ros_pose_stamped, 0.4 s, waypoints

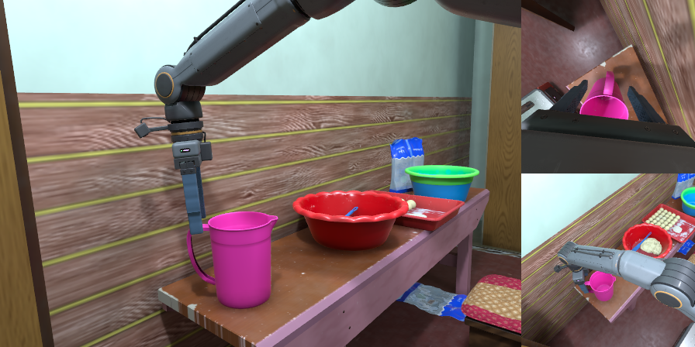R 874 138 178, -3 -4 -100, 76 -65 0, 96. Camera 267 566 387, 69 -70 -16, -72 -69 -4
pose: {position: {x: 0.8740, y: 0.1384, z: 0.1782}, orientation: {x: 0.907, y: 0.421, z: -0.024, w: 0.013}}
gripper: {position: 0.0963}

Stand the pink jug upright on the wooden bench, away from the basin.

pose: {position: {x: 0.8388, y: 0.1412, z: 0.2464}, orientation: {x: 0.907, y: 0.421, z: -0.023, w: 0.012}}
